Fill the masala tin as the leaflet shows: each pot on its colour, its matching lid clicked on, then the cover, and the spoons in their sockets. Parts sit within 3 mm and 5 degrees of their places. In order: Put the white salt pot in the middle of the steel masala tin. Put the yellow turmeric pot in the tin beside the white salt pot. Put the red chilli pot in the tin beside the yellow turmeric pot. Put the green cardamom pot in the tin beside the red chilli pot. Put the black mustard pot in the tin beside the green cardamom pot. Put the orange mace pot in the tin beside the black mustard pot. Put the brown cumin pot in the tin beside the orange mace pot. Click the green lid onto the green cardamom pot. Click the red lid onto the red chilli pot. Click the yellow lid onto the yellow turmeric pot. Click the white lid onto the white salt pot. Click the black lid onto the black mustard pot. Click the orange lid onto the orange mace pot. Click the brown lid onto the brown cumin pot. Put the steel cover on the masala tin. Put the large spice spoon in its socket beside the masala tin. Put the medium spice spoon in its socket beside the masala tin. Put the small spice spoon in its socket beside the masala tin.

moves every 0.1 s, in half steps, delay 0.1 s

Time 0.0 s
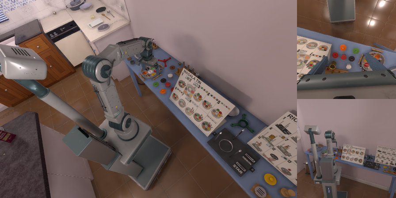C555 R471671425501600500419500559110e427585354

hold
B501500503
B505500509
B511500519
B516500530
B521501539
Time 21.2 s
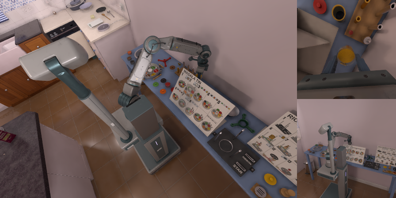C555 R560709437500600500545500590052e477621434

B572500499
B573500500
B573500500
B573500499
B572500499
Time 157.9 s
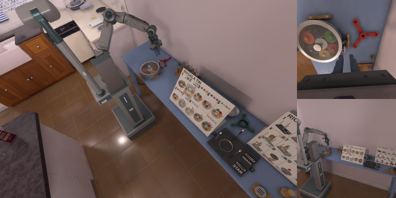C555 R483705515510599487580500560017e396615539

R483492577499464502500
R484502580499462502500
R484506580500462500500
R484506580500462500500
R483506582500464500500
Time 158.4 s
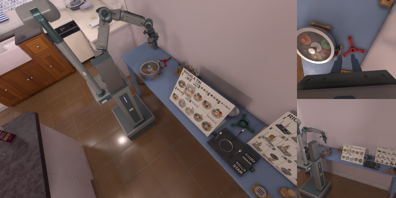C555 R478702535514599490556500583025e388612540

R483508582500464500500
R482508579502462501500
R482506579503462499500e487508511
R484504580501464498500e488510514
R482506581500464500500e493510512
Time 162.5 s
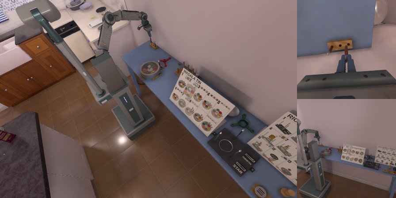C555 R464710604515599509451500587005e387626552

R496468405500538500500
R500474402497538501500
R504478404497538501500
R504480404497540501500e480470478
R506478404500540500500e482474479
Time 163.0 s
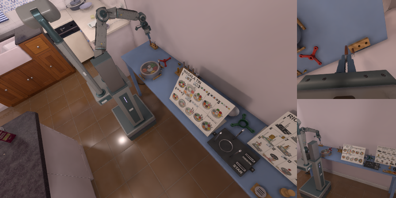C555 R464703578517599503484499599005e380613544

R510478405500538500500
R513478407498538499500
R516478407497538501500
R518480407499538502500
R522480408500538500500
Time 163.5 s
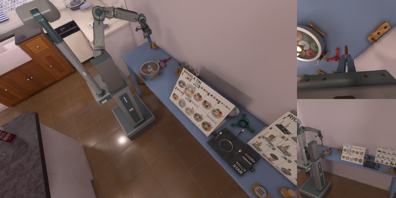C555 R467697553516599497520500598005e377607538

R524478409500538500500
R526478409500540500500
R530478410498540499500
R532480411498538499500
R533484413500536500500e534510500
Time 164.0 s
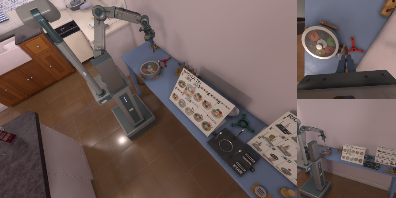C555 R474691528514599491554500584005e381604533

R534492416500536500500e540516501
R536514420500536500500
R535536426500534500500
R530558439498528499500
R523572453498520499500
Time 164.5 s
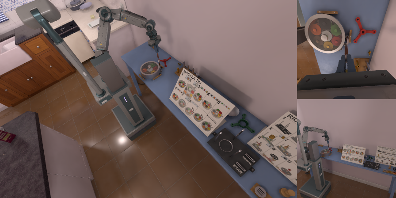C555 R483695507511599487578500563005e394609533

R514566469500514500500
R508548481500508500500
R505524491
R501508498
hold
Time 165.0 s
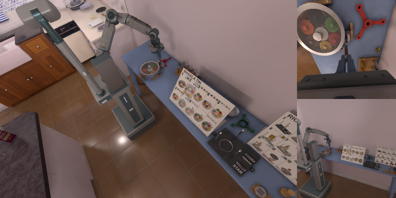C555 R486708501509599486583500555005e403616534

hold
R499518502
R500536500
R500544500
R500544500
R500542500
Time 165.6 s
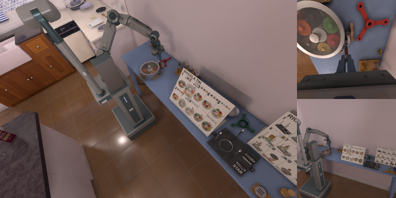C555 R486714501509599486583500556005e406618535

R500538500
R498532499
R500528500
R500518500
hold
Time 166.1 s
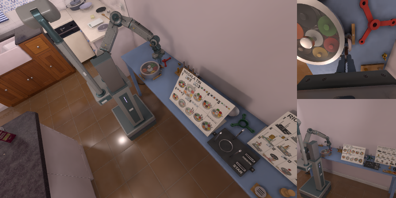C555 R486724501509599486583500556005e409622536

hold
R499504502500500500513
hold
hold
hold
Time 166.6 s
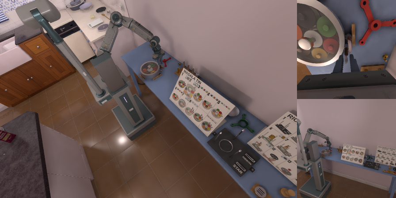C555 R486725501510599486583500556018e409622537

R501480498
R500446500e482482499
R499434502
R498448504
R499468515500492500508
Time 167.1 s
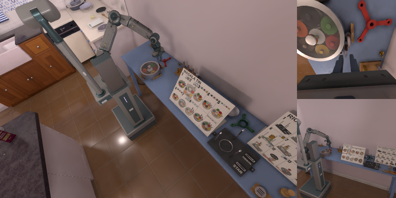C555 R486716501510599486583500556018e406619536

R497480535500482500500
R492490553500474500500
R491496563499468502500
R491500572499464502500
R492502575500464500500
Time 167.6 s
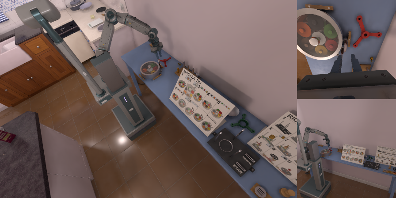C555 R485711511512599488572500570026e400615537

R490502574501464498500
R490502574502464501500
R490502574502464501500
R493502573500464500500
R490502574500462500500
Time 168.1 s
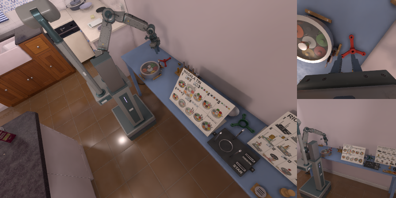C555 R482711531515599493544500590026e395614538

R490502574500462500500
R490500574500464500500
R490502574500464500500e491508513
R490502574502464501500e493510512
R490502574502464501500
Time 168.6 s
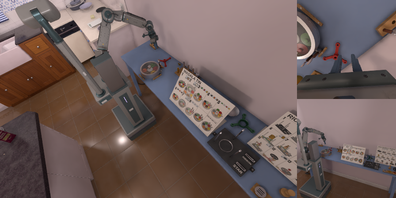C555 R480712551517599498511500599026e392615541

R490502574501464498500
R490502574501464498500
R490502574500462500500
R488502573502462501500
R488502573502464501500
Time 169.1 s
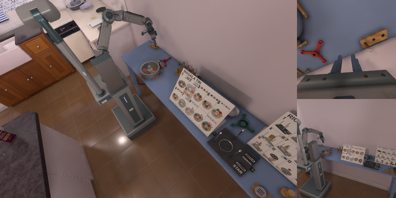C555 R477712571517599504477500597026e392618543

R490500574500464500500
R492502566500468500500
R492502553500474500500
R495500534503482499500
R496500516
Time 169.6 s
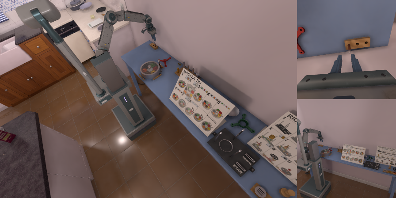C555 R475713589514599508448500586026e394622546

R498500504500498500500
hold
hold
R503514499500500500495
R502530501
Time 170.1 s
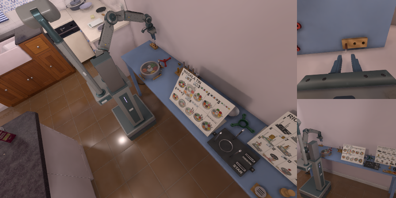C555 R474713591514599509445500584026e394623547

R504540502
R504540502
R504534502
R502526501
R500514500
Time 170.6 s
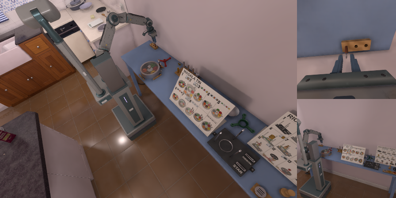C555 R475722592514599509445500583021e397627549

hold
hold
R500500500500500500479
hold
hold
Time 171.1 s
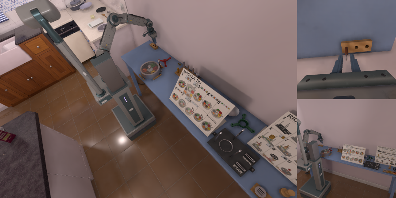C555 R475724592514599509445500584016e397628549

hold
hold
hold
R500472500
R499446497
R492442485500506500500
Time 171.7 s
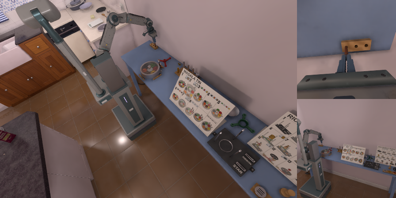C555 R475720592514599509445500584003e397627549

R484452466500514500500
R472462442500524500500
R464470419500532500500e450448475
R465478409500538500500
R470484407499540502500
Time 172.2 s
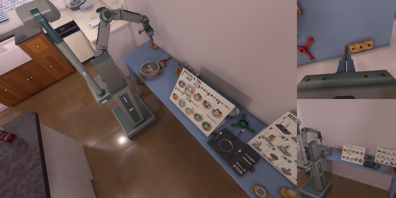C555 R469709578516598507463499593003e388615543

R475490407497540501500
R479492407497540501500
R486492408498538499500
R492492409500538500500
R498492410499540502500
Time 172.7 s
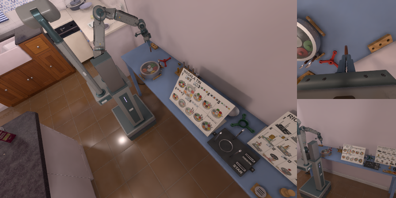C555 R463707553517598501499499600003e380605535

R503492411499540502500
R507494411498538499500
R513494412498538499500
R519496415500540500500
R525498416500540500500
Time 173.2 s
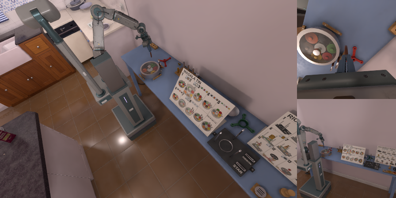C555 R465705529516599495535499594003e380602531

R530498414499538502500e533514506
R535500414499538502500
R541502415498540499500
R547504416498538499500
R551508418500536500500
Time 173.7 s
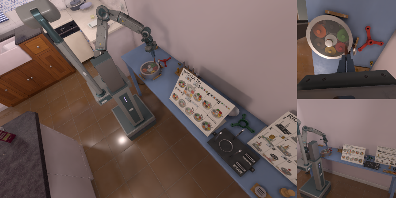C555 R474705506512599489566500575003e390605531

R551512425500534500500
R543512441501528498500
R531508460499520497500
R516504479
R506502494500504500500
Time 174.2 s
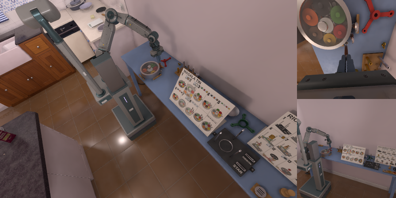C555 R485708490510599486583500556003e405613530

hold
hold
R498516504
R498534504
R498544504
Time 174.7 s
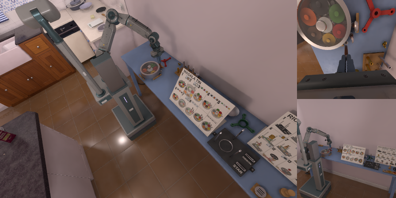C555 R485710490509599486584500555003e406614530

R500544500
R498540499
R498536499
R500534500
R500530500
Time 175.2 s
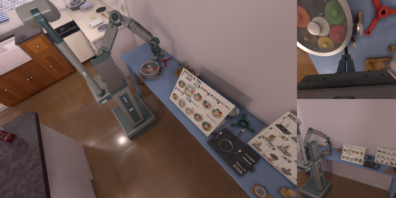C555 R485721490509599486583500555003e411618531

R500518500
hold
hold
R499502502500500500515
hold
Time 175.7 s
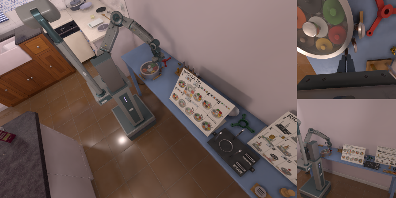C555 R485724490510599486584500555003e412619531

R500502500
hold
R500488500
R499468502
R496450500e478482502
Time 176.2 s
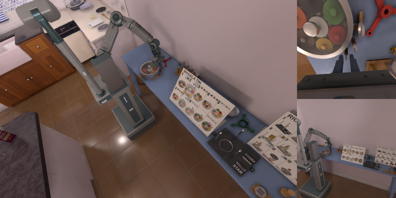C555 R485723490510599486584500555018e412619531

R492442498
R476446498501500503500
R450454496506500506500
R429456493509500505540
R418456492510500507540
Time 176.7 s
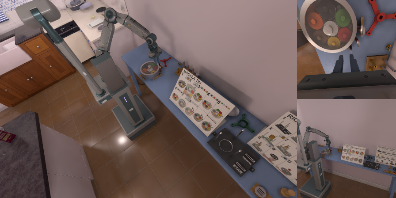C555 R477709490508599489583500555018e404611529

R426462494510500507540
R443472497510500507513
R464482499510500507500
R484492500510500507500
R496498503506500506500
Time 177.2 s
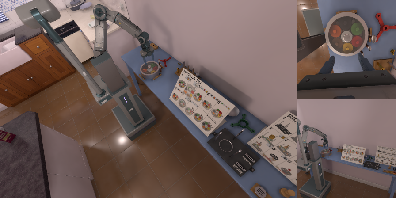C555 R462701489502600498583499555069e391599521

hold
hold
hold
R501500498
hold
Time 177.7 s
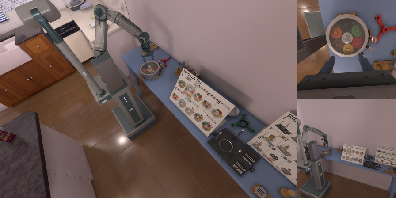C555 R462701489500600500583500555069e392599520

hold
hold
hold
hold
hold
